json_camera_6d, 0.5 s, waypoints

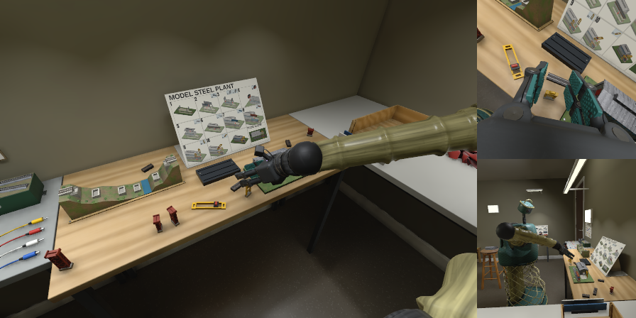R 29 53 715, -61 23 76, 60 -49 63, 42. Base. Head -22 38. Camera 573, 0 -79 -61
{"arm": {"position": [0.029, 0.053, 0.715], "rotation": [-0.519, -0.839, -0.162, 0.598, -0.492, 0.633], "gripper": 0.042}, "base": [0.000, 0.000, 0.000], "head": [-0.385, 0.657]}

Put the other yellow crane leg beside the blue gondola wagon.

{"arm": {"position": [0.029, 0.076, 0.733], "rotation": [-0.518, -0.840, -0.161, 0.600, -0.491, 0.632], "gripper": 0.042}, "base": [0.000, 0.000, 0.000], "head": [-0.384, 0.657]}
